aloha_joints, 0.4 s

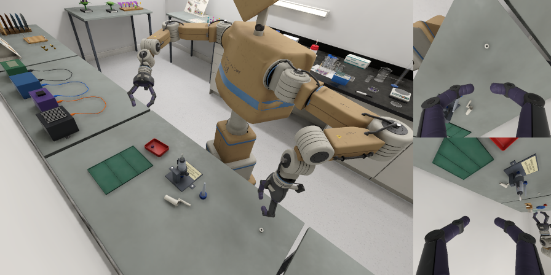R joints 83 37 -93 91 -25 13 -15, 503 -42 280, 26 83 -50, -95 30 0, 46, tips 0 -32 146, 0 31 146. L joints 92 111 -95 130 -79 -2 -1, 183 505 177, 13 -6 -99, 34 94 -1, 26, tips 0 22 129, 0 -21 130. Torso joints 582. Base. Camera 540 752 808, -31 -66 -68, -93 35 9
[1.612, 1.936, -1.661, 2.269, -1.387, -0.035, -0.022, 0.20, 0.000, 0.022, 0.129, 0.000, -0.021, 0.130, 1.454, 0.639, -1.620, 1.582, -0.445, 0.225, -0.258, 0.36, 0.000, -0.032, 0.146, 0.000, 0.031, 0.146, 0.582, 0.000, 0.000, 0.000]

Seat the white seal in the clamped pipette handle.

[1.239, 1.867, -1.694, 2.085, -1.122, -0.127, 0.054, 0.20, 0.000, 0.022, 0.129, 0.000, -0.021, 0.130, 1.450, 0.638, -1.617, 1.583, -0.446, 0.222, -0.260, 0.36, 0.000, -0.031, 0.146, 0.000, 0.030, 0.147, 0.582, 0.000, 0.000, 0.000]
